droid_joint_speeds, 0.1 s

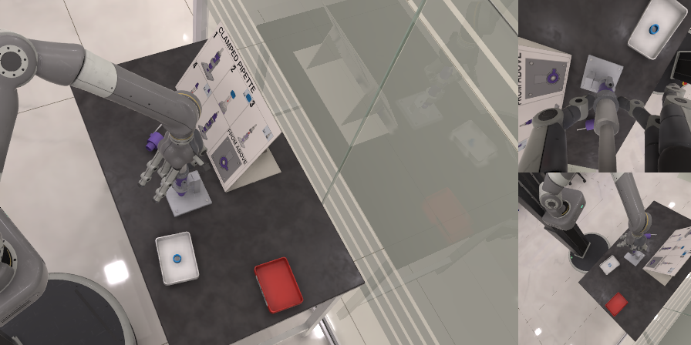R joints -37 49 -53 106 33 60 127, 594 -27 173, 0 -1 -100, -100 6 0, 36, tips 0 -28 175, 30 107 171, 0 31 177, -30 111 168. Torso joints 812. Camera 128 -599 1555, 39 27 -88, 72 -69 11

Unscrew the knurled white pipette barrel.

[0.37, -0.26, 0.52, -0.03, -0.44, -0.26, -1.66, 0.86, 0.000, 0.010, 0.007, 0.000, 0.000, 0.000, 0.000, 0.000, 0.000, 0.000, -0.015, 0.006, 0.000]
